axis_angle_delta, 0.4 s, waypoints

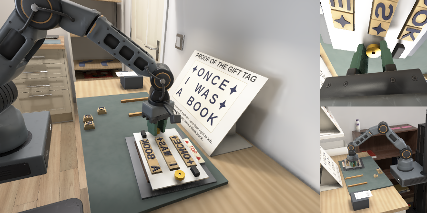R 536 -147 54, 0 0 -100, -96 -30 0, 27. Base. Camera 303 -653 421, 38 81 -45, 92 -39 8

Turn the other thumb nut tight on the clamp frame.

position: 0.0 0.0 0.1; rotation: 0.00 0.00 -1.00 52.3; gripper: 1.4
base: 0.0 0.0 0.0
